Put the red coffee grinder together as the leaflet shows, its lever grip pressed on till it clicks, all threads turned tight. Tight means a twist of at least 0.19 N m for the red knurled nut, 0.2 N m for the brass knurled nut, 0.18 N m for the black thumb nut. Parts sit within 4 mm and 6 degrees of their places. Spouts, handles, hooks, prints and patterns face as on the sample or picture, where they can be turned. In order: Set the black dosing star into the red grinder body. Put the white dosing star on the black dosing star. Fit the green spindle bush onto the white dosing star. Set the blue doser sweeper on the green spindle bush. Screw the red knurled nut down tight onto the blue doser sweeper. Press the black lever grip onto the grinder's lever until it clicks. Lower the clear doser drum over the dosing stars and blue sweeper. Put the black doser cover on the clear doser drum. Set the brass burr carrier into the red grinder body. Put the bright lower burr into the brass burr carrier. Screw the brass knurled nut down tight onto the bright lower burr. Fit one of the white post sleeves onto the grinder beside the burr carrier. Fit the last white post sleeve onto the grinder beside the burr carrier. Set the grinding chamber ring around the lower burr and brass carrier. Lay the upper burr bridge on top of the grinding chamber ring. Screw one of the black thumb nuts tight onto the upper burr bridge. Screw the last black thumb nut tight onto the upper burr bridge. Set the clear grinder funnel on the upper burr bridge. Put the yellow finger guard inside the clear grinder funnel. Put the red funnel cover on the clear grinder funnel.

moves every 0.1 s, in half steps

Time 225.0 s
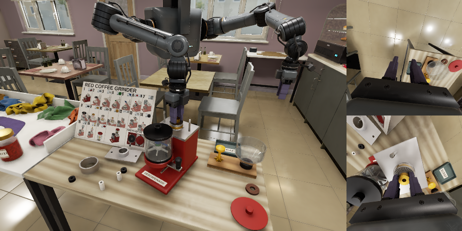C528 R504600418500600500570500572028e438505439 L627586451500600500471500404034e620499523

R502500499500592500500e497506499
R502500499500572500500
R502500499500540500500
hold
R500500500500502500500
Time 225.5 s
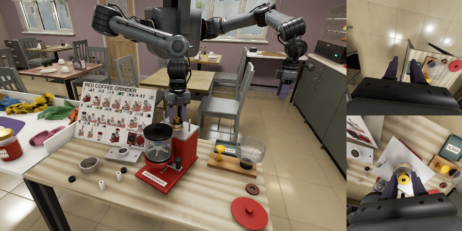C528 R504600418500600500597500525038e438507439 L627586451500600500471500404034e620499523

hold
hold
hold
R500500500500470500500
R500500500500440500500
R500500500500418500500e501486502
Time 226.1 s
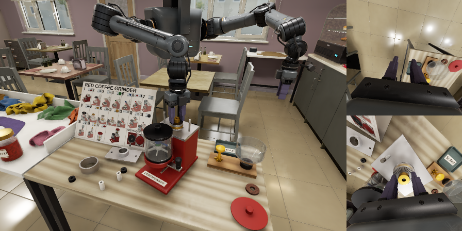C528 R504600418500600500585500553038e438506439 L627586451500600500471500404034e620499523

R498500501500404500500
R500500500500400500500e508484502
R500500500500398500500
R500500500500398500500e507480503
R500500500500398500500
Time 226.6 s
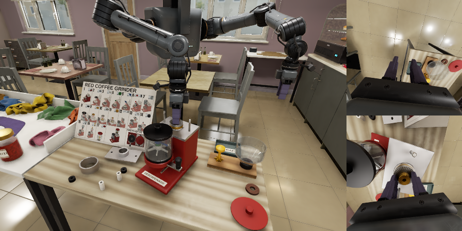C528 R504600418500600500504500600038e440502439 L627586451500600500471500404034e620499523

R500500500500398500500
R500500500500396500500
R500500500500396500500e501494502
R500500500500398500500
R500500500500398500500e497504499
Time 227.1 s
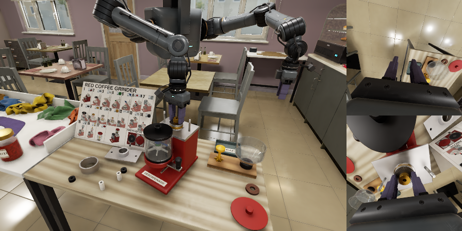C528 R504600418500600500418500558038e441499440 L627586451500600500471500404034e620499523

R500500500500398500500
R498500501500398500500
R500500500500398500500e497502499
R500500500500398500500
R500500500500396500500e500502500
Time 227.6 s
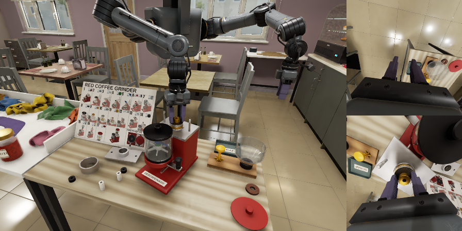C528 R504600418500600500407500464038e441499440 L627586451500600500471500404034e620499523

R500500500500396500500
R500500500500398500500
R502498499500398500500e497504499
R500500500500398500500
R498502501500398500500e494506499
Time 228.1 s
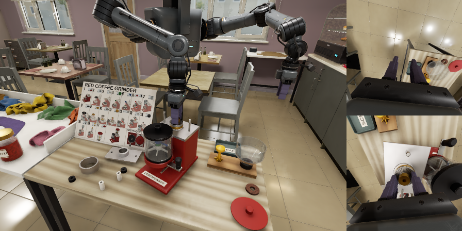C528 R504600418500600500479500402038e441499440 L627586451500600500471500404034e620499523

R500500500500396500500
R499500498500398500500
R502498499500398500500e497504499
R500500500501398502500
R498502501501400502483
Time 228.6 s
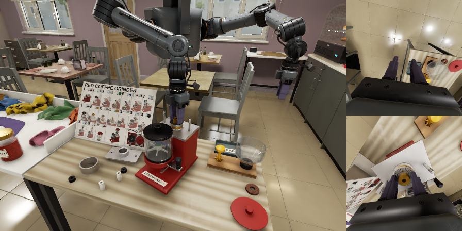C528 R504601418500600500563500422038e441499440 L627586451500600500471500404034e620499523

R502498499500412500500
R500500500502430499500
R500500500500460500500
R500500500
hold
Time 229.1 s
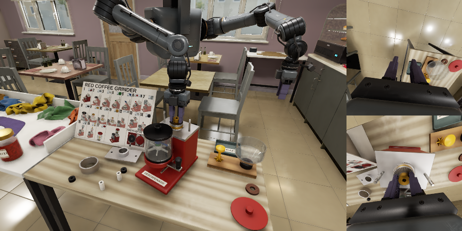C528 R503601418500600500593500464028e442497440 L627586451500600500471500404034e620499523

hold
R502500499500500500492
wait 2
R502500499500530500500
R502500499500560500500
R502500499500582500500
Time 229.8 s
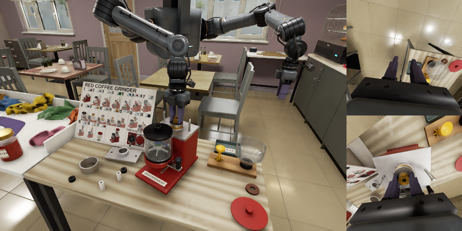C528 R503601418500600500578500438028e441498440 L627586451500600500471500404034e620499523

R502500499500596500500
R502500499500602500500
R502500499500604500500e493514497
R502500499500604500500
R502500499500604500500
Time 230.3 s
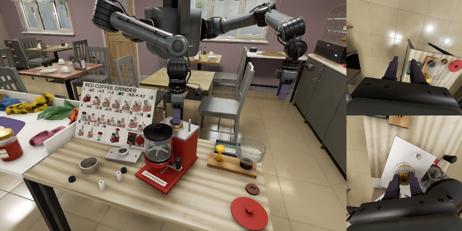C528 R503601418500600500493500400028e439503439 L627586451500600500471500404034e620499523

R502500499500604500500
R502500499500598500500
R502500499500574500500
R502500499500548500500e500500500
R502500499500538500500e506490501
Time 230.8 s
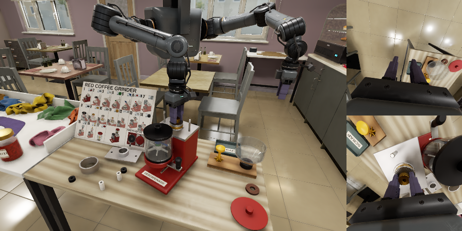C528 R503601418500600500430500429028e438507439 L627586451500600500471500404034e620499523

R502500499500536500500e504484502
R502500499500534500500
R502500499500538500500
R502500499500564500500
R502500499500590500500e500500500
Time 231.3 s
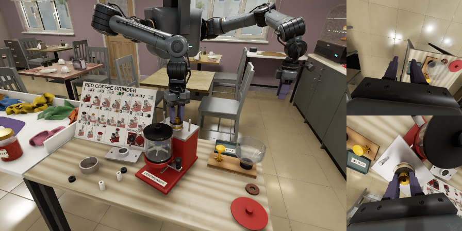C528 R503601418500600500404500470028e438506439 L627586451500600500471500404034e620499523

R502500499500600500500e503492501
R502500499500602500500
R502500499500602500500e500500500
R501500497500602500500e506492501
R501500497500604500500
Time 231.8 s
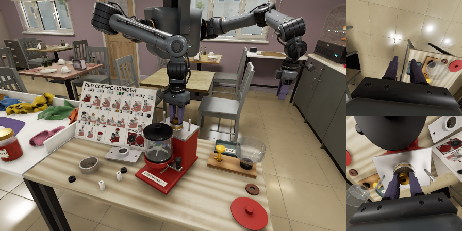C528 R504601418500600500422500563028e438505439 L627586451500600500471500404034e620499523

R502500499500604500500e500500500
R502500499501602502500
R502500499501602502500e502504499
R500500500500604500500e503496501
R500500500500602500500e503494501
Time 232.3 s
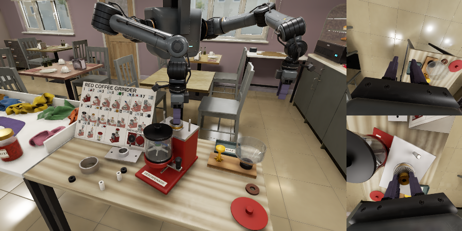C528 R504601418500600500510500599028e438506439 L627586451500600500471500404034e620499523

R500500500500602500500
R500500500500602500500e500502500
R500500500500604500500e503494501
R500500500500600500510
R500500500500588500500
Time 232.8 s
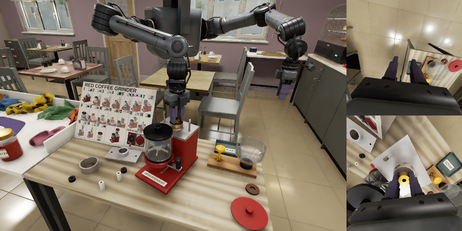C528 R504601418500600500587500549028e438506439 L627586451500600500471500404034e620499523

R500500500500570500500
R500500500500538500500
R500500500500512500500
hold
hold
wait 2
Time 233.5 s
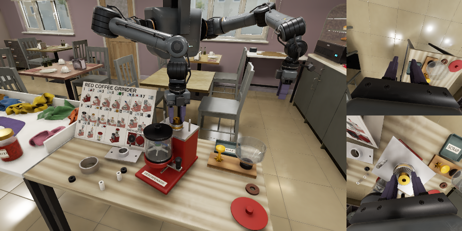C528 R504601418500600500597500525038e437508438 L627586451500600500471500404034e620499523

R500500500500472500500e506488501
R500500500500440500500
R500500500500418500500
R500500500500404500500e508484502
R500500500500398500500
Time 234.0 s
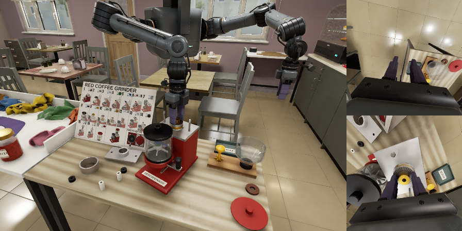C528 R504601418500600500558500581038e438505439 L627586451500600500471500404034e620499523

R500500500500398500500
R500500500500398500500e511482503
R500500500500398500500
R500500500500398500500
R498500501500396500500
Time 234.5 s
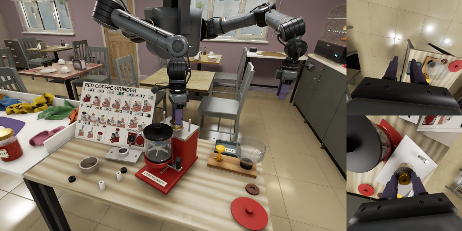C528 R504601418500600500465500594038e440501440 L627586451500600500471500404034e620499523

R500500500500396500500e503494501
R500500500500398500500
R500500500500398500500e500500500
R500500500500398500500
R500500500500398500500
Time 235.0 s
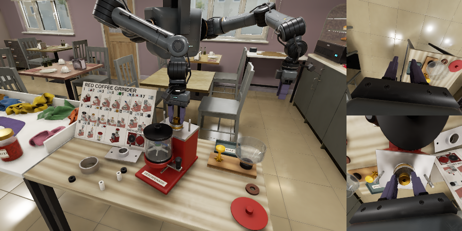C528 R504601418500600500402500522038e441499440 L627586451500600500471500404034e620499523

R500500500500398500500e497504499
R500500500500398500500
R500500500500398500500e497504499
R500498500500396500500
R500500500500396500500
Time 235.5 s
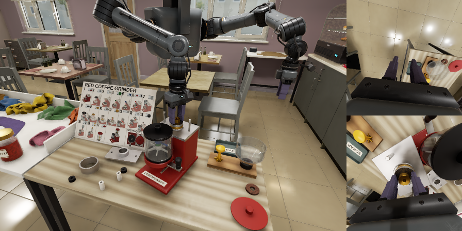C528 R504601418499600500428500430038e441499440 L627586451500600500471500404034e620499523

R500500500500398500500e494506499
R500500500502398499500
R500500500502398499500
R500500500500398500500e500502500
R500500500500398500500
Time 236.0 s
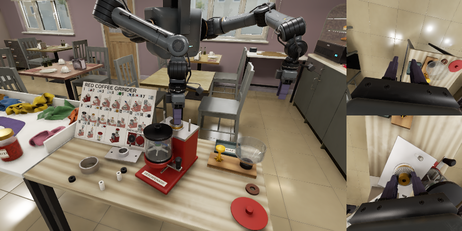C528 R504601418500600500518500402038e441499440 L627586451500600500471500404034e620499523

R500500500500398500500e497502499
R500500500500396500500
R500502500500400500483
R500500500500414500500
R500498500500430500500
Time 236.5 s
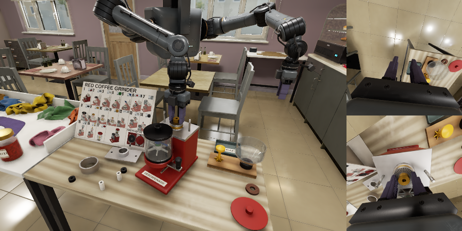C528 R504601418500600500588500453031e442497440 L627586451500600500471500404034e620499523

R500500500500460500500
hold
hold
R502500499500500500492
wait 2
R502500499500530500500
R502500499500560500500
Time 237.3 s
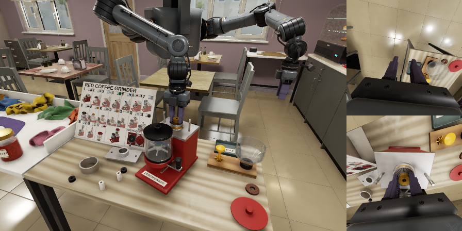C528 R504601418500600500590500456028e442497440 L627586451500600500471500404034e620499523

R502500499500582500500
R502500499500596500500
R502500499500602500500
R502500499500604500500
R502500499500604500500
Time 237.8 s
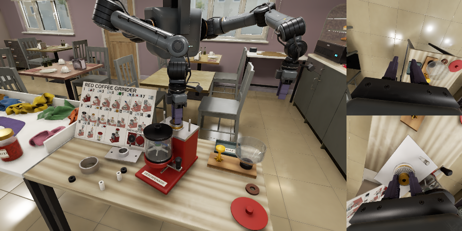C528 R504601418500600500531500405028e439503439 L627586451500600500471500404034e620499523

R502500499500604500500
R502500499500602500500e494512499
R502500499500602500500
R502500499500602500500e500500500
R502500499500602500500e503494501
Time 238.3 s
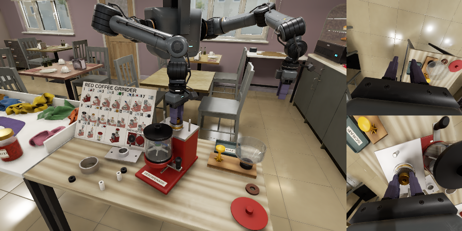C528 R504601418500600500430500428028e438506439 L627586451500600500471500404034e620499523

R502500499500602500500
R502500499500604500500e500500500
R502500499498604501500e503492501
R502500499498602501500
R502500499500602500500e500500500
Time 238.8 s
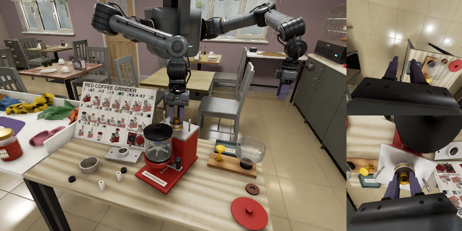C528 R504601418500600500402500519028e438506439 L627586451500600500471500404034e620499523

R502500499500602500500e503494501
R502500499500602500500
R502500499500604500500e502504499
R502500499500604500500e503494501
R502500499500602500500
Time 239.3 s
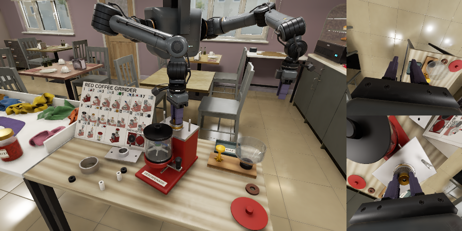C528 R504601418500600500462500592028e438506439 L627586451500600500471500404034e620499523

R502500499500602500500e500500500
R502500499500604500500e503494501
R502500499500602500500
R502500499500602500500e500500500
R502500499500604500500e503492501
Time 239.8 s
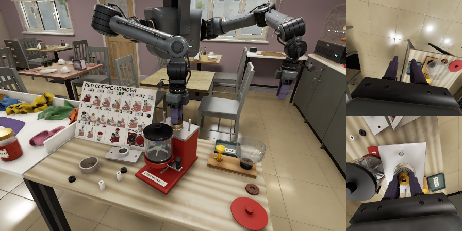C528 R504601418500600500556500583028e438506439 L627586451500600500471500404034e620499523

R502500499500600500510
R502500499500588500500
R502500499500570500500
R502500499500538500500
R498500501500512500500
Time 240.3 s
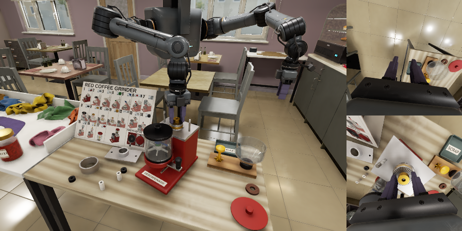C528 R504601418500600500596500526038e438508438 L627586451500600500471500404034e620499523

R498500501
hold
hold
hold
R500500500500472500500e501486502
R500500500500440500500
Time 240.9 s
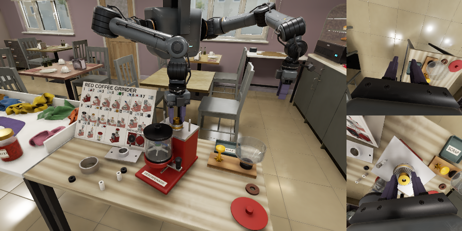C528 R504601418500600500594500534038e438507439 L627586451500600500471500404034e620499523

R500500500500418500500
R500500500500406500500
R500500500500400500500e508482502
R500500500500398500500
R500498500500398500500
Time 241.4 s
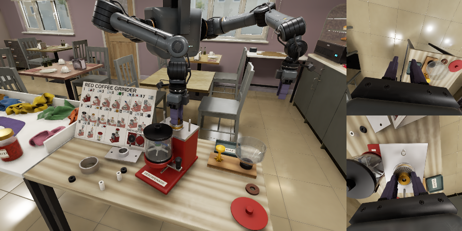C528 R504601418500600500542500591038e439503439 L627586451500600500471500404034e620499523

R498500501500398500500e509480504
R500500500500398500500
R500500500500398500500
R500500500500398500500e500500500
R500500500500398500500
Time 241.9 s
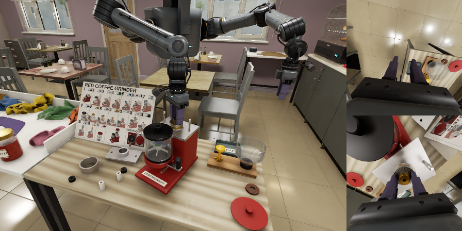C528 R504601418500600500440500580038e440500440 L627586451500600500471500404034e620499523

R500500500500398500500e500500500
R500500500500398500500
R500500500500398500500
R500500500500398500500e494506499
R500500500500398500500
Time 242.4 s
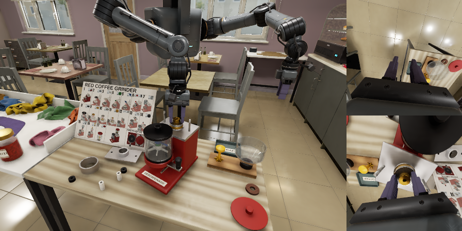C528 R504601418500600500400500494038e441500440 L627586451500600500471500404034e620499523

R500500500500398500500
R500500500500398500500e497502499
R500500500500400500468
R500500500500414500500
R500500500500432500500e497506499
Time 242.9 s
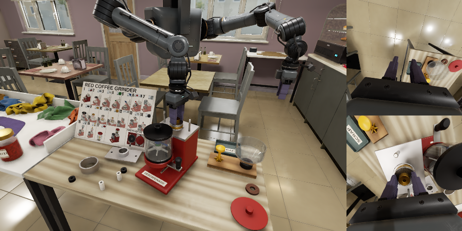C528 R504601418500600500440500420038e441499440 L627586451500600500471500404034e620499523

R500500500500460500500
hold
hold
hold
hold
hold
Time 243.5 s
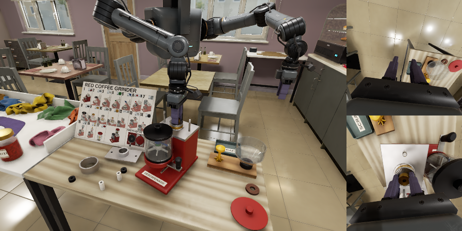C528 R504601418500600500461500408028e441500440 L627586451500600500471500404034e620499523

R500498500500530500500
R500500500500562500500
R500500500500586500500
R500498500500600500500
R500500500500606500500
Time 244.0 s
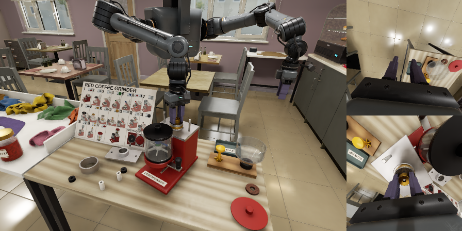C528 R504601418500600500415500448028e439504439 L627586451500600500471500404034e620499523

R500500500500608500500e496516498
R500500500500608500500
R500500500500608500500e500498500
R501500502500608500500
R503500501500604500500e500504500
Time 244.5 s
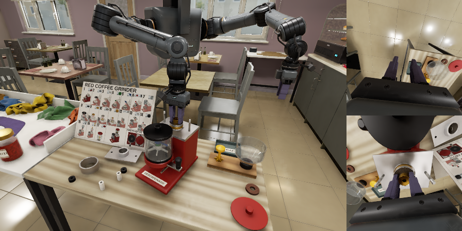C528 R503601418500600500417500556028e438507439 L627586451500600500471500404034e620499523

R503500501500586500500e503496501
R503498501500568500500e506488501
R502498499500560500500
R502500499500558500500
R502498499500560500500
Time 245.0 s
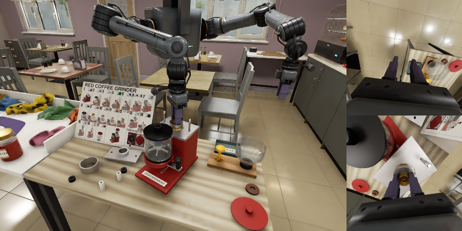C528 R503601418500600500467500594028e438507439 L627586451500600500471500404034e620499523

R503498501500560500500e503494501
R502498499500558500500e504482502
R502498499500558500500
R500500500500558500500
R500500500500558500500
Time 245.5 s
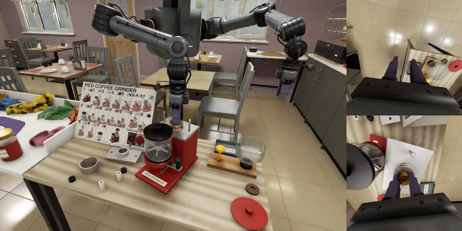C528 R504601418500600500523500597026e438507439 L627586451500600500471500404034e620499523

R500500500500560500500e500500500
R500500500500560500500e506488501
R500500500500562500500
R500500500500488500500
hold
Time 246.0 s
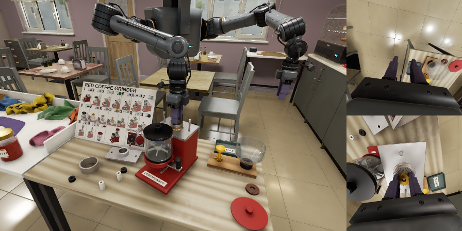C528 R504601418500600500543500590027e438506439 L627586451500600500471500404034e620499523

hold
hold
hold
R500500500500514500500
R500500500500524500500
R500500500500520500500
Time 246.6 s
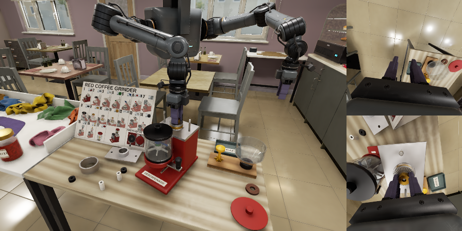C528 R504601418500600500547500588026e438506439 L627586451500600500471500404034e620499523

hold
hold
R500500500500520500500
R500500500500532500511
R500500500500524500500
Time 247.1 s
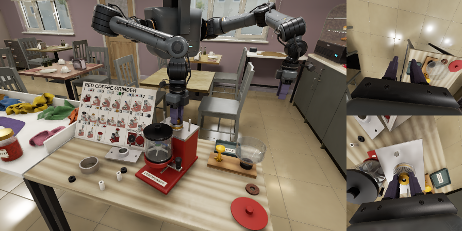C528 R504601418500600500558500581027e438507439 L627586451500600500471500404034e620499523

R500500500500512500500
hold
hold
hold
hold
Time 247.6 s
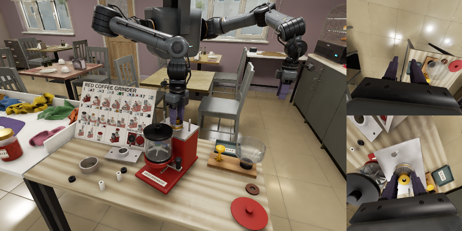C528 R504601418500600500564500576038e438507439 L627586451500600500471500404034e620499523

hold
R500488500e504484502
R497472499500500500495e499468506
R487452491e489462509
R470442483e476456515
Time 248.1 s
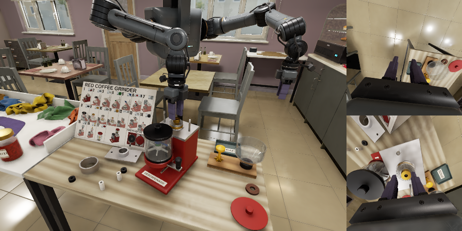C528 R502594417500600500564500576032e437502440 L627586451500600500471500404034e620499523

R442462468e463466516
R418490452e446490515
R410504448e445504514
R409508446e449508513
R409508446e454514513
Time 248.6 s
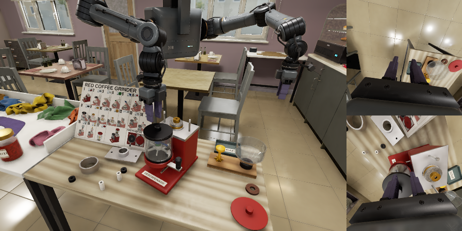C528 R479591404500600500564500576033e423499444 L627586451500600500471500404034e620499523

R409508446e458518512
R408508447
R409508446
R409508446
R409510446500498500500
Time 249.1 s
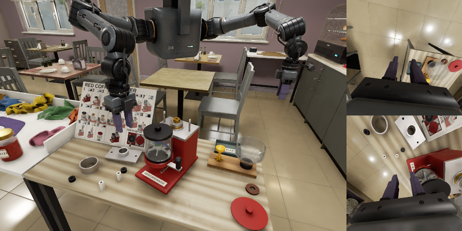C528 R456593390500600500564500576033e414503447 L627586451500600500471500404034e620499523

R410518448e496508500
R416528449
R426546454e508534490
R439570463e510554486
R457588477e515562486
